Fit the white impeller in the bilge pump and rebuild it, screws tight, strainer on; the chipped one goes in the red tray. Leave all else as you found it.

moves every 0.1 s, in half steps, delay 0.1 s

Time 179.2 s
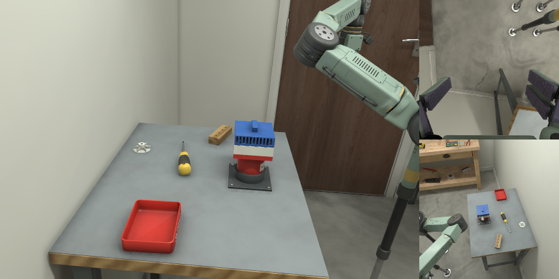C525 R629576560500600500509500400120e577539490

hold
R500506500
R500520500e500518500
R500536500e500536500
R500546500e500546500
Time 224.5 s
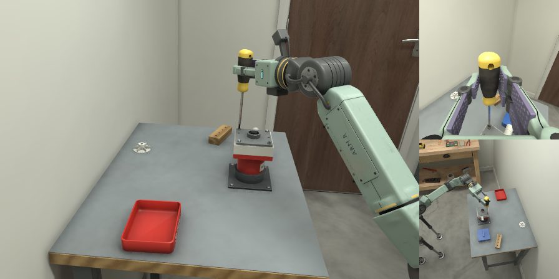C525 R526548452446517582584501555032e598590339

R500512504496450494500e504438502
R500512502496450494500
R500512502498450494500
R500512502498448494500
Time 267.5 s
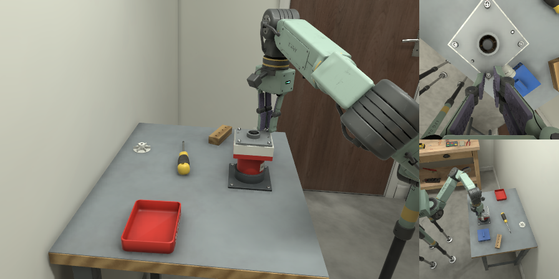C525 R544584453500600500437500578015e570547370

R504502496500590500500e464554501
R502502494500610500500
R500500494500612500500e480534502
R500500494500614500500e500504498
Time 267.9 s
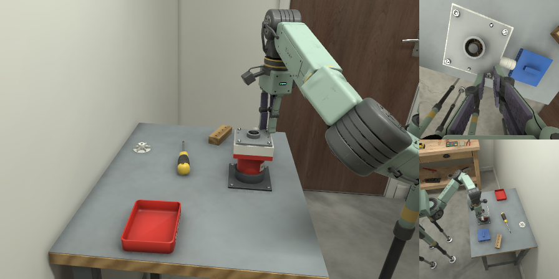C525 R544584452500600500497500600015e563556371

R500500494500612500500e508494494
R496500494500614498500e500502498
R494500496500614498500e498504498
R494500498500612500500e502500496
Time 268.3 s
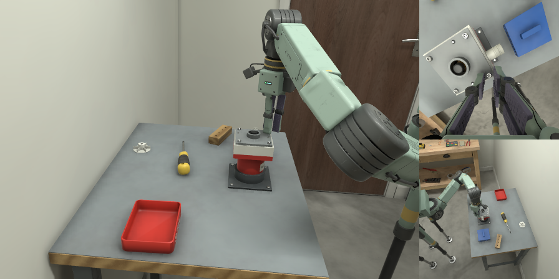C525 R544584451501600500572500569015e564556370

R494500498500612500500e506494496
R494498498500616500500e500500500
R494496500500612500500e498502502
R494498502500612500500e500498502
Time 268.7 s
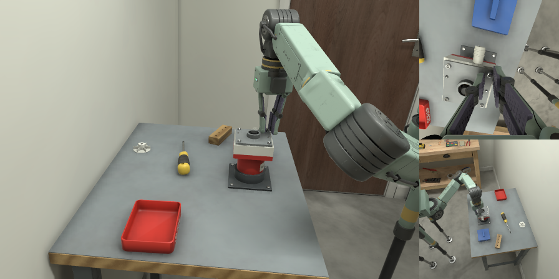C525 R543584451500600500600500503015e564556370

R494498502500614498500e496500504
R496500504500614498500e494504504
R496502506502614500500e498500504
R498502506502614500500e498500504
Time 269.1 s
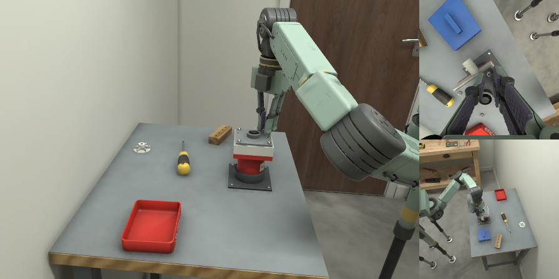C525 R541583451501600500569499427015e563556371

R498502506500612500500e494504506
R500502506500612500500e496500506
R500502506500612500500e500496504
R502500506500614500500e494504506
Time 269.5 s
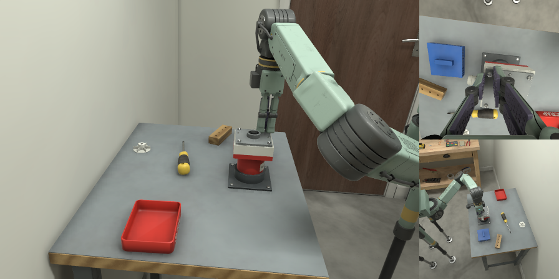C525 R541584453501600500481500402015e563556372

R504500506500612500500e496504504
R504500504500612500500e490514506
R506500502500606500493
R502502502500568500500
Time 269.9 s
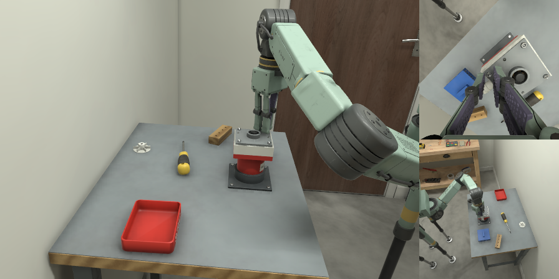C525 R542584454500600500415500447015e560560374

R500502502500526500500
R500500500500504500500
R500500500500500500497
hold
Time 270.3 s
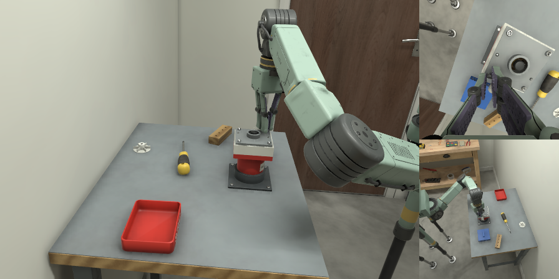C525 R542584454500600500406500466009e558562374

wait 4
R500502500
hold
hold
R498502498500454500500
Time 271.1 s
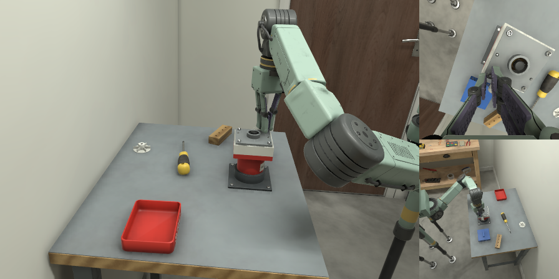C525 R542584454500600500406500466008e559562374

R496502496500406500500e530454484
R494502496500388500500
R496502496500386500500
R496502494500388500500
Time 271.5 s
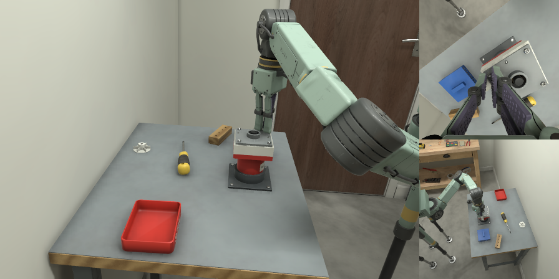C525 R541584453500600500446500416008e564554372

R498502494500386500500e528468490
R500502494500384502500e512490492
R502500494500386502500e500506494
R502500496500386500500e504502494
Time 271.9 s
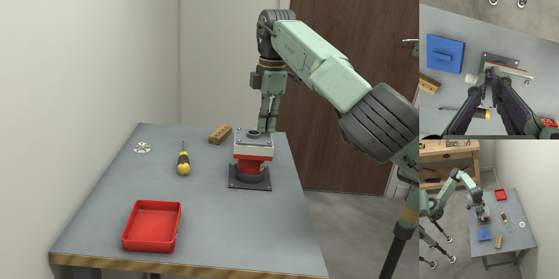C525 R541584452500600500537500407008e569548370

R504500496500388500500e506498496
R504500498500388500500e502500496
R506500498500386500500e498506496
R506500500500386500500e504498496
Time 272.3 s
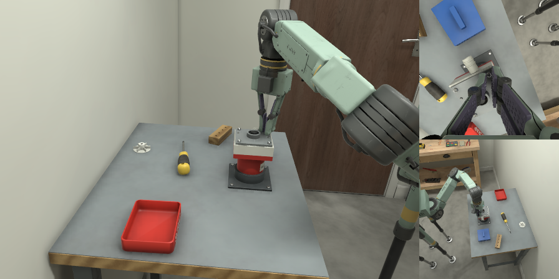C525 R542584451501600500594499465008e570548369

R506500502500386500500e504498498
R506500504500388502500e498504500
R504500504500386502500e498504500
R504500506500388500500e498500502
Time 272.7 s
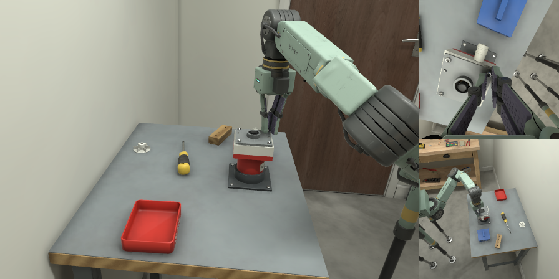C525 R543584451500600499593500536008e570548369

R504500506500384500500e502494502
R502500508500386502500e500498502
R500500508500388502500e494504504
R498500508500388500500e490508504
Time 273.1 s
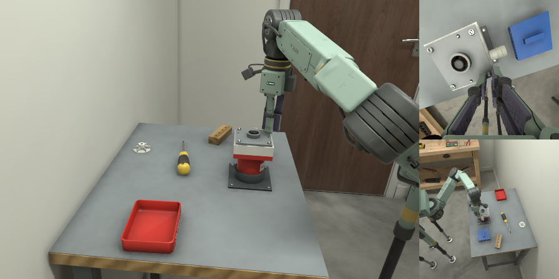C525 R544584452500600499524500597008e570548369

R498500508500386500500e496500504
R496500508500384502500e498498504
R496500506500394502507e494504504
R496500504500432502500
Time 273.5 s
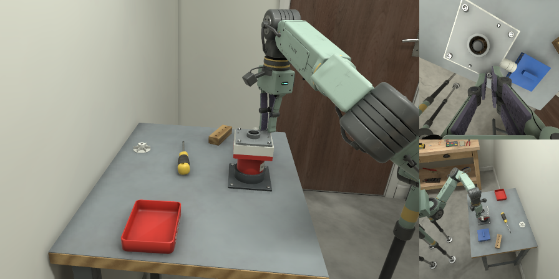C525 R544584453501600500445501584010e569548370

R498500502500476500500e496504502
hold
R500500500500508500500
R502500498500548500500
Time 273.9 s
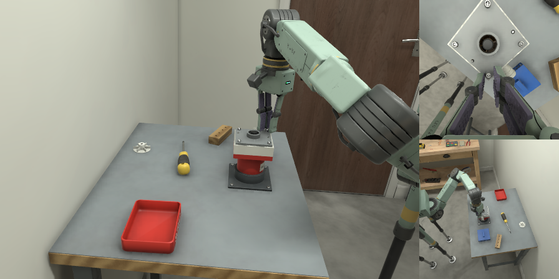C525 R544584453501600500438500578015e568548371

R504500496500590500500
R502502494500608500500e472546502
R500502494500612500500e484530500
R498500494500612500500e498510496
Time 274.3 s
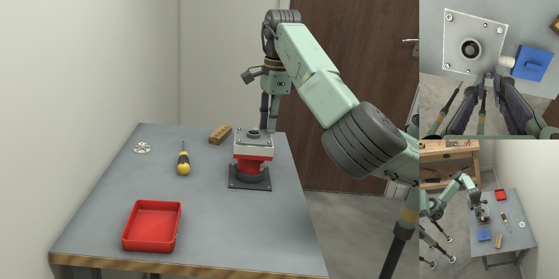C525 R544584452500600500507500600015e563557371

R498498494500614500500e506494494
R498500494500614498500e504496496
R496500496500614498500e502500496
R494500496500612500500e502500498
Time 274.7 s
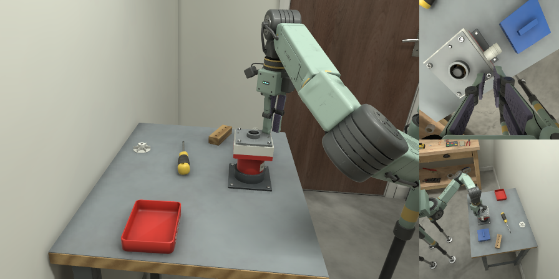C525 R544584451501600500579499561015e564556370

R494500498500614500500e504496498
R494498500500614500500e500498500
R492496500500614500500e494506504
R494498502500614500500e496504502
